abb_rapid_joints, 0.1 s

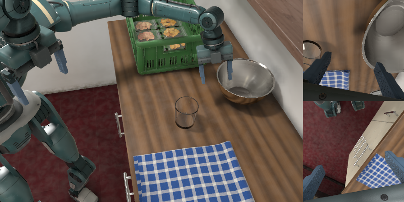R joints 122 7 -79 99 -55 98 -82, 285 47 1251, 0 0 -100, 0 100 0, 110. L joints 72 67 -65 69 88 -78 -59, 545 504 1034, 31 -13 -94, 81 55 19, 79. Torso joints 461. Camera 748 -182 1701, -38 54 -75, 83 56 -1
T_ROB_R: MoveAbsJ [122.4,7.2,-78.8,99.5,-55.4,98.0,-82.0], vmax, fine, tool0;
T_ROB_R: g_MoveTo 110.0;
T_ROB_L: MoveAbsJ [72.3,67.3,-64.5,68.6,88.4,-77.9,-58.7], vmax, fine, tool0;
T_ROB_L: g_MoveTo 78.8;
Set_torso [461.3];

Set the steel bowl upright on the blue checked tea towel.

T_ROB_L: MoveAbsJ [74.6,65.7,-66.5,67.4,82.2,-81.9,-54.2], vmax, fine, tool0;
T_ROB_L: g_MoveTo 48.3;
